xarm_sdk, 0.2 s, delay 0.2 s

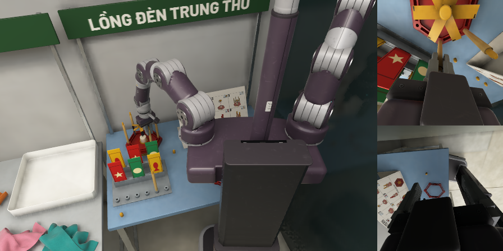R 260 -310 384, 0 0 -100, -93 -38 0, 94. L 407 464 145, -1 0 -100, 64 -77 0, 13. Base. Camera -590 164 1140, 72 6 -69, 4 -100 -5
right.set_servo_cartesian([260.2, -310.1, 383.5, -180.0, 0.1, -67.7])
right.set_gripper_position(850)
left.set_servo_cartesian([407.0, 464.5, 144.9, -179.7, 0.6, 39.7])
left.set_gripper_position(116)
base.move(0.0, 0.0, 0.0)

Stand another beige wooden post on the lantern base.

right.set_servo_cartesian([260.1, -310.5, 383.4, -179.9, 0.1, -67.7])
left.set_servo_cartesian([406.9, 464.6, 141.6, -179.8, 0.5, 39.7])
left.set_gripper_position(0)
base.move(-0.1, -0.2, 0.0)
